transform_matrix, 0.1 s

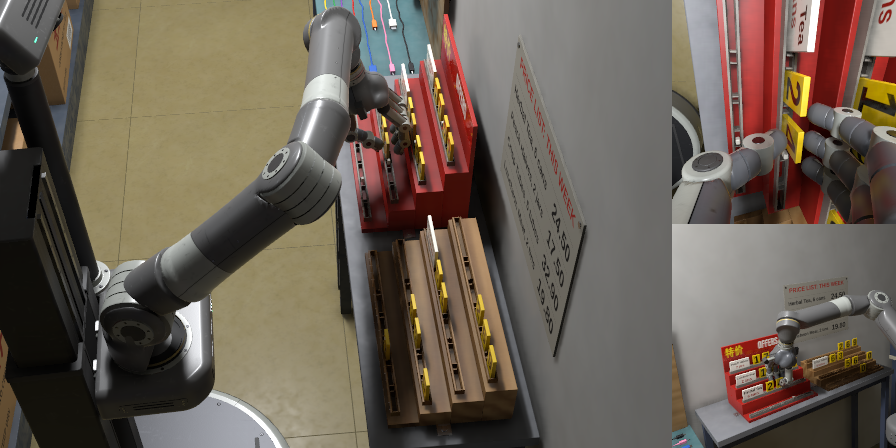R 526 361 103, 32 -2 -95, 95 -3 32, 15, tips 0 -9 175, 30 31 178, 0 29 180, -30 31 178. Camera 291 -1091 1448, 7 68 -73, 99 -12 -2
matrix: 0.034 0.946 0.322 0.526 0.999 -0.030 -0.017 0.361 -0.006 0.323 -0.947 0.103; gripper: 0.015; thumb: 0.000 -0.009 0.175; index: 0.030 0.031 0.178; middle: 0.000 0.029 0.180; ring: -0.030 0.031 0.178

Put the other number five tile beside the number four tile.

middle: 0.000 0.030 0.178
